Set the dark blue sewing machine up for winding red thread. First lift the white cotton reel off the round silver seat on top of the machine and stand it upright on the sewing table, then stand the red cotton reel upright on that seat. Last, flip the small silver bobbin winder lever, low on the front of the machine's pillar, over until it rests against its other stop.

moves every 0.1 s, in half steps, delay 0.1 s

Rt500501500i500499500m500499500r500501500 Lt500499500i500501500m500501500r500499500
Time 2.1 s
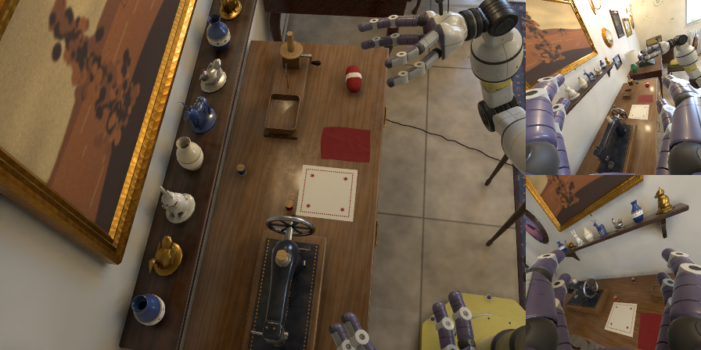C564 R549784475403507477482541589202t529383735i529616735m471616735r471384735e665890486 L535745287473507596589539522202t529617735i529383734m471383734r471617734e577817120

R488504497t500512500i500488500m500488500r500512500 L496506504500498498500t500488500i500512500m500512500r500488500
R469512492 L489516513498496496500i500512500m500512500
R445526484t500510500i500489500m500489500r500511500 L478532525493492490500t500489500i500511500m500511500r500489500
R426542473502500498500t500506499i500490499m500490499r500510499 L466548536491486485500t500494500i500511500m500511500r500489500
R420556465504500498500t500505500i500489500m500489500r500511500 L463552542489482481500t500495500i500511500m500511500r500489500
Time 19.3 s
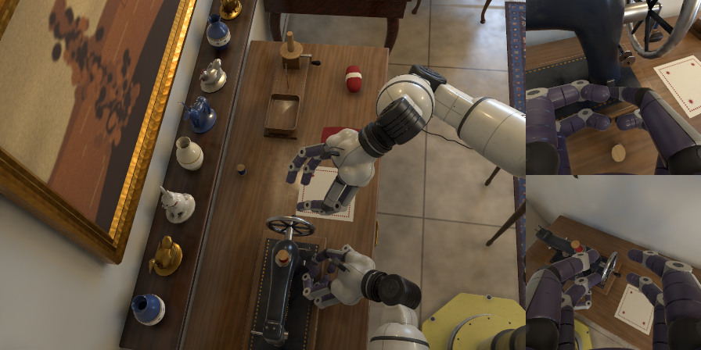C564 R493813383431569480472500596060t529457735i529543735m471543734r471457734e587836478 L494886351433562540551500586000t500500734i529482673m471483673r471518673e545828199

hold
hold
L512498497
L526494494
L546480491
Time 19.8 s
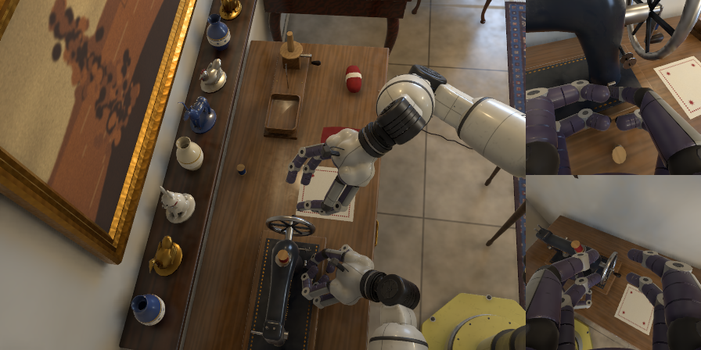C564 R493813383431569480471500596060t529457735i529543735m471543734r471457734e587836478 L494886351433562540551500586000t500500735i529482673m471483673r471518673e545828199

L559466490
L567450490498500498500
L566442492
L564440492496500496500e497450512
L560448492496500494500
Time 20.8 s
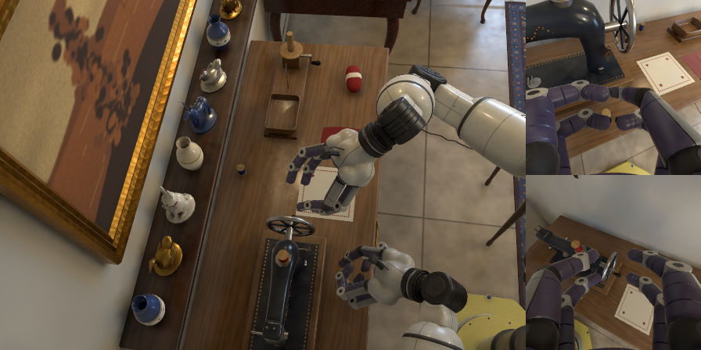C564 R493813383431569479471500596060t529457735i529543735m471543734r471457734e587836478 L519867346434563540552500586000t500500735i529482673m471483673r471518673e544817198

hold
hold
Li500500501m500499501
Lt504517506i500495517m500494517r500505517
Lt511549512i500469549m500468549r500531548
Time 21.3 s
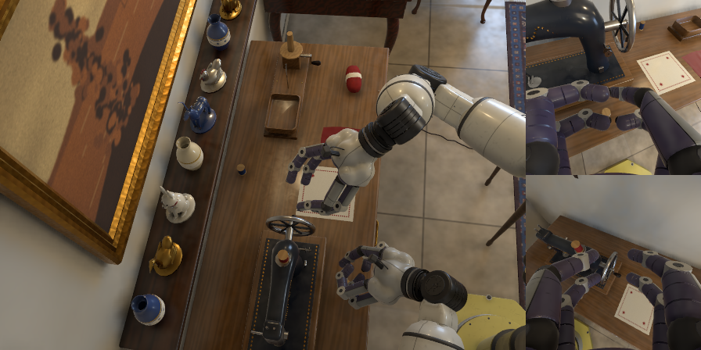C564 R493813383431569480471500596060t529457735i529543735m471543734r471457734e587836478 L519867346434564540552500586000t500501735i529482674m471482674r471518674e544816199

Lt519582509i500428560m500427560r500572560
Lt522587498i500410542m500410542r500590542
Lt516562491m500433514
Lt509536490r500532499
Lt505517494i500490498m500490498r500510498
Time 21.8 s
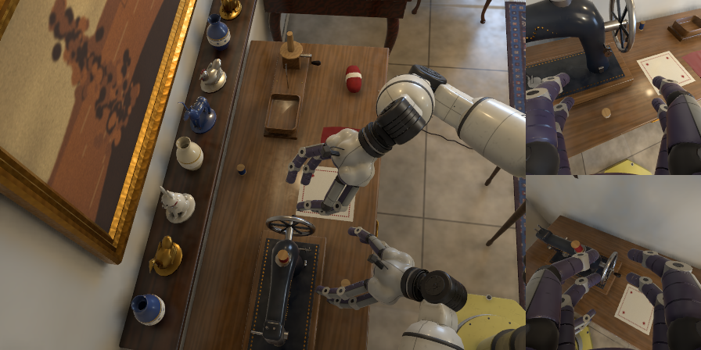C564 R493813383431569480471500596060t529457735i529543735m471543734r471457734e587836478 L519867346434564540552500586190t526604740i529389736m471389736r471611736e544816199

Lt503509496
Li500498499
hold
hold
hold
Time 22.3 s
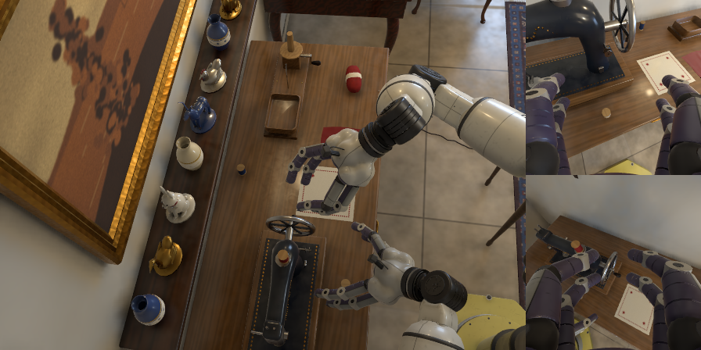C564 R493813383431569480471500596060t529457735i529543735m471543734r471457734e587836478 L519867346434564540552500586202t529617734i529383735m471383735r471617735e544816199

hold
hold
hold
hold
hold
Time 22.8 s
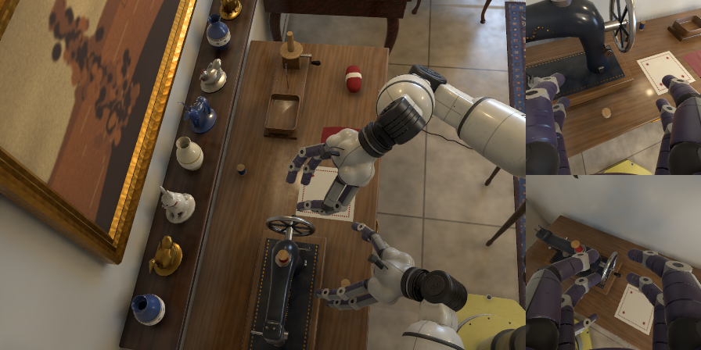C564 R493813383431569480471500596060t529457735i529543735m471543734r471457734e587836478 L519867346434564540552500586202t530617734i529383735m471383735r471617735e544816199

hold
hold
hold
hold
hold
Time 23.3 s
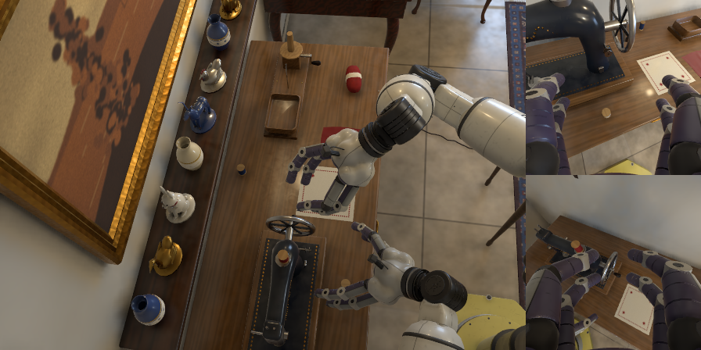C564 R493813383431569480471500596060t529457735i529543735m471543734r471457734e587836478 L519867346434564540552500586202t530617734i529383735m471383735r471617735e544816199

done
